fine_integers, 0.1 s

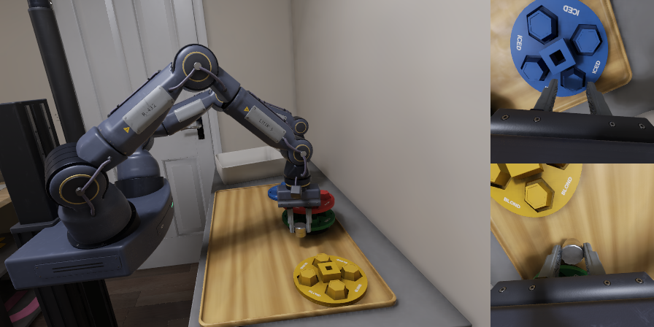R 555 -91 875, 0 0 -100, -98 18 0, 34. L 644 308 863, -4 2 -100, 54 84 -1, 45. Base. Camera 406 -795 1289, 2 96 -29, 99 -6 -10
55541,-9106,87536,-20135,24105,26,3449,64440,30820,86334,-8796,-29731,-68,4492,0,0,0

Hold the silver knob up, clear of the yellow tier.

55629,-11870,90058,-22072,22365,33,2449,63885,30819,86810,-10206,-28463,-493,4492,6,-2,0
